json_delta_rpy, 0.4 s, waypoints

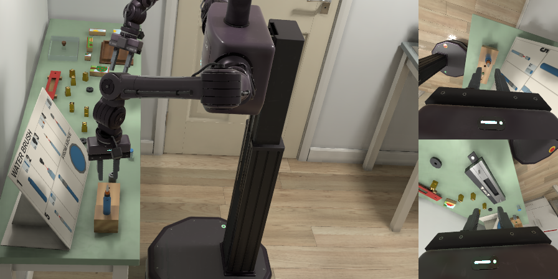R 405 -257 169, 24 47 -85, -89 45 0, 42. L 418 367 202, 0 0 -100, 98 18 0, 30. Base. Camera 385 1629 1298, -15 -79 -60, -99 9 12

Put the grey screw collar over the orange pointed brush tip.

{"right": {"position": {"x": -6.0, "y": 106.2, "z": -20.3}, "rotation": {"roll": -21.0, "pitch": 10.3, "yaw": 10.8}}, "left": {"position": {"x": 0.8, "y": 0.5, "z": 17.8}, "rotation": {"roll": 0.0, "pitch": 0.1, "yaw": 0.0}}, "base": {"forward": 0.0, "left": -0.1, "turn_left": 0.0}}
